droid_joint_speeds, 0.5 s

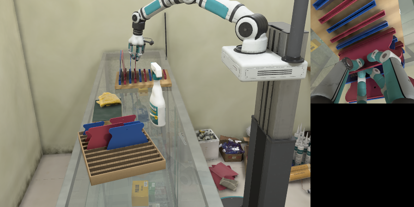R joints 45 61 56 2 54 -55, 596 -522 158, 13 -9 -99, 98 17 12, 1, tips 0 -7 146, 25 -4 147, 5 8 144, -6 6 144, -32 -13 149. Torso joints 966. Base. Camera 590 1444 696, -5 -92 -40, -100 7 -2

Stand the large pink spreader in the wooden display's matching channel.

[0.00, 0.00, 0.00, 0.00, 0.00, 0.00, 0.89, 0.000, -0.035, 0.009, 0.020, -0.014, 0.001, 0.026, 0.032, 0.021, -0.031, 0.032, 0.017, -0.022, -0.012, -0.001, 0.000, 0.000, 0.000, 0.000]
